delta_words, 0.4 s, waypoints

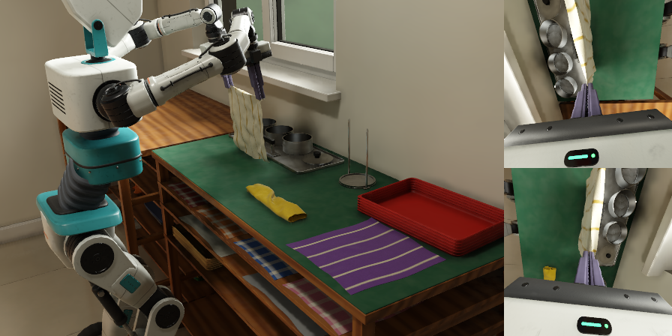R 3 451 1874, 17 98 10, 86 -19 48, 1. L -109 452 2073, 17 98 10, -86 19 -48, 2. Base. Camera 702, -2 35 94, 100 5 0

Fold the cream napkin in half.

R left 29 down 14 near 16 tipleft 1 close 1 L left 29 down 14 near 16 tipnear 1 tipleft 1 close 2 B500500500
